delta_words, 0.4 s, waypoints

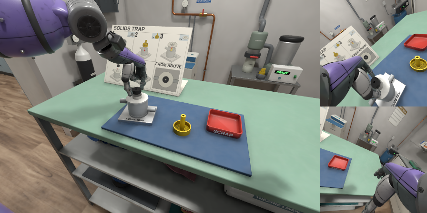R 249 108 97, 0 100 0, 73 0 68, 96, tips 15 -12 123, 21 106 124, 4 106 125, -13 107 122. L -77 208 409, 0 100 0, -56 0 -83, 24, tips 15 -20 124, 15 -74 126, 6 -43 71, -10 -40 63. Head 22 34. Camera 324, 0 56 83, 100 0 0

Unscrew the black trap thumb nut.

R right 0 L right 1 away 1 cw 46 close 3t500497500i500504499m500500503r500500504
